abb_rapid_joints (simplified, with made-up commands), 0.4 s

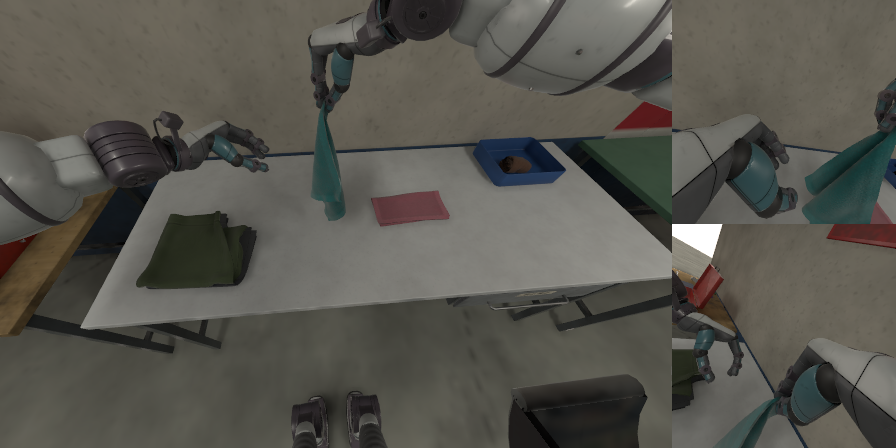R joints 110 51 -80 122 69 -56 40, 651 -34 1251, 18 19 -97, 75 61 25, 0, tips 20 47 153, 30 62 155, 9 61 154. L joints 101 71 -95 128 46 -30 104, 634 135 1126, 11 -75 -65, -99 -12 -3, 41, tips 21 -27 153, 30 -89 155, 6 -89 154. Torso joints 522. Base. Head -6 54. Camera 156 -7 1486, 58 -6 -81, -10 -100 0
T_ROB_R: MoveAbsJ [109.8,51.2,-80.1,121.9,69.2,-55.6,40.0], v10, fine, tool0;
T_ROB_R: g_MoveTo 0.0;
T_ROB_R: Set_thumb [20.1,47.0,153.5];
T_ROB_R: Set_index [30.1,61.8,154.7];
T_ROB_R: Set_middle [9.0,61.5,154.1];
T_ROB_L: MoveAbsJ [101.1,70.8,-95.2,127.7,46.0,-29.6,103.9], v10, fine, tool0;
T_ROB_L: g_MoveTo 40.8;
T_ROB_L: Set_thumb [21.4,-27.4,153.1];
T_ROB_L: Set_index [29.8,-88.6,154.8];
T_ROB_L: Set_middle [6.0,-88.7,154.3];
Set_torso [522.3];
Set_base [0.0,0.0,0.0];
Set_head [-5.7,54.5];

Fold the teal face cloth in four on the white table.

T_ROB_R: MoveAbsJ [108.7,51.9,-79.0,118.5,80.4,-50.7,22.7], v40, fine, tool0;
T_ROB_R: Set_thumb [26.0,85.2,135.5];
T_ROB_R: Set_index [27.7,35.6,141.4];
T_ROB_R: Set_middle [6.7,49.5,147.2];
T_ROB_L: MoveAbsJ [106.4,72.0,-105.8,121.6,71.6,-13.7,76.5], v150, fine, tool0;
T_ROB_L: g_MoveTo 40.9;
T_ROB_L: Set_thumb [21.4,-26.9,153.2];
T_ROB_L: Set_index [29.7,-89.1,154.8];
T_ROB_L: Set_middle [5.5,-89.2,155.0];
Set_base [0.0,-0.1,0.0];
Set_head [-5.6,54.4];
